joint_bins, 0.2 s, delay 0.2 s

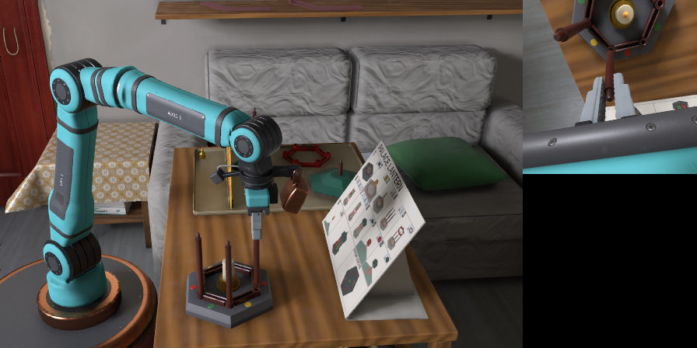R joints 24 10 85 0 85 -40, 707 -284 207, 0 0 -100, -29 96 0, 12. Base. Camera 944 -1379 931, -18 87 -46, 98 21 0

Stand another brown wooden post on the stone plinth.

128 128 132 128 124 128 0 128 128 128
